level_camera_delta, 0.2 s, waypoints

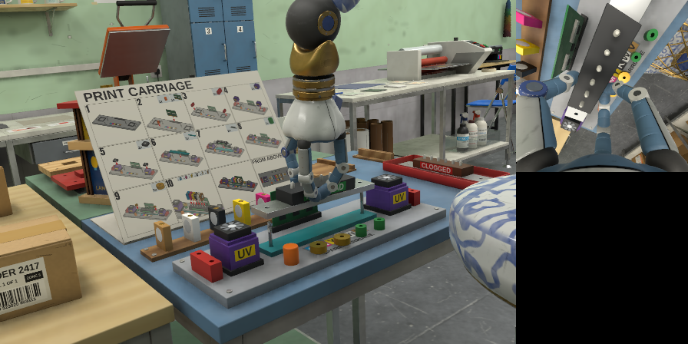R 69 223 739, -3 99 13, 53 13 -84, 24, tips 0 -44 145, 6 6 144, -3 6 146. Base. Camera 304, -2 24 97, 100 8 0

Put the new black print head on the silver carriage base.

R501500501500501498512t500540484i464476460m537474454 B500500500
